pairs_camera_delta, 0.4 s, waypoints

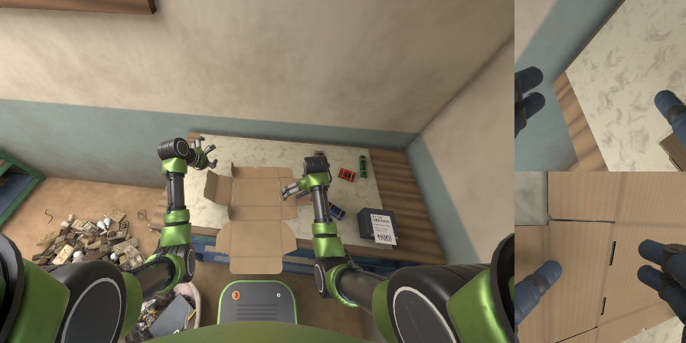R 154 109 887, -49 54 68, -84 -9 -54, 63, tips 0 -41 146, 12 39 147, -12 39 147. L -217 -89 874, 8 -35 94, 54 80 25, 92, tips 0 55 146, 12 -54 146, -12 -54 146. Base. Head 0 56. Camera 1718, 0 -56 -83

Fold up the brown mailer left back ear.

R: position x=+20 y=+16 z=-30 rotation rx=-2.8 ry=-8.1 rz=+19.3 grip=-4 thumb thumb_x=+0 thumb_y=+3 thumb_z=-1 index index_x=+0 index_y=-2 index_z=+0 middle middle_x=+0 middle_y=-1 middle_z=+0 | L: position x=+19 y=+26 z=+3 rotation rx=-14.9 ry=-5.6 rz=-34.5 grip=+1 thumb thumb_x=+0 thumb_y=+0 thumb_z=+0 index index_x=+0 index_y=+0 index_z=+0 middle middle_x=+0 middle_y=+0 middle_z=+0 | base forward=+0 left=+0 turn_left=+0.0 | head pan=+0.1 tilt=+0.0
